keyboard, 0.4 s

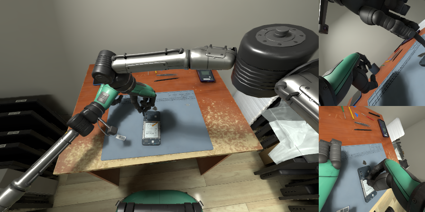R -64 411 298, -2 97 -25, 77 18 62, 0, tips 15 36 125, 21 47 122, 4 52 123, -9 33 67, -19 34 62. L -161 436 407, 24 63 74, -37 76 -53, 11, tips 17 -29 106, 18 -65 108, 7 -44 74, -10 -40 66, -21 -39 60. Base. Head 0 44. Camera 1258, 0 80 60, 100 0 0

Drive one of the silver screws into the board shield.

R> d1 f1 e15
